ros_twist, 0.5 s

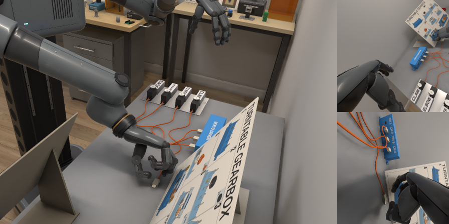R 708 -52 28, 57 -30 -76, 62 77 16, 12, tips 17 27 107, 26 66 109, 6 44 75, -13 40 67. L 492 355 245, 0 0 -100, -100 0 0, 96, tips 17 13 122, 29 -106 123, 6 -107 125, -18 -107 121. Base. Camera 1064 -432 564, -56 62 -55, 71 70 8

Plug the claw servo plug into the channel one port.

right_twist: {linear: {x: -0.005, y: 0.001, z: -0.024}, angular: {x: -0.01, y: 0.00, z: -0.23}}
right_gripper: {position: 0.012}
right_thumb: {thumb_x: 0.000, thumb_y: 0.000, thumb_z: 0.000}
right_index: {index_x: 0.000, index_y: 0.000, index_z: 0.000}
right_middle: {middle_x: 0.000, middle_y: 0.000, middle_z: 0.000}
right_ring: {ring_x: 0.000, ring_y: 0.000, ring_z: 0.000}
left_twist: {linear: {x: 0.000, y: 0.000, z: 0.000}, angular: {x: 0.00, y: 0.00, z: 0.00}}
left_gripper: {position: 0.096}
left_thumb: {thumb_x: 0.000, thumb_y: 0.000, thumb_z: 0.000}
left_index: {index_x: 0.000, index_y: 0.000, index_z: 0.000}
left_middle: {middle_x: 0.000, middle_y: 0.000, middle_z: 0.000}
left_ring: {ring_x: 0.000, ring_y: 0.000, ring_z: 0.000}
cmd_vel: {linear: {x: 0.000, y: 0.000}, angular: {z: 0.000}}
